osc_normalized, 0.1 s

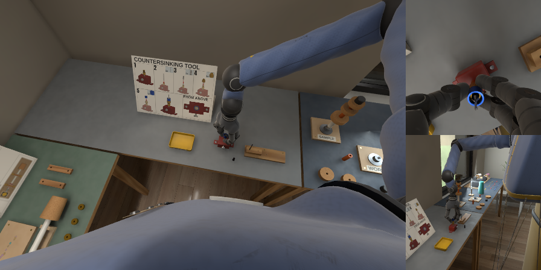R 533 -145 86, 0 0 -100, -74 -67 0, 7, tips 0 -16 176, 15 12 177, -15 14 177. Camera 121 -11 915, 46 -3 -89, -7 -100 0

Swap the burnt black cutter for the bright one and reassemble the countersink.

[0.002, -0.006, 0.000, -0.003, -0.004, -0.284, 1.00, 0.000, 0.000, 0.000, 0.000, 0.000, 0.000, 0.000, 0.000, 0.000]
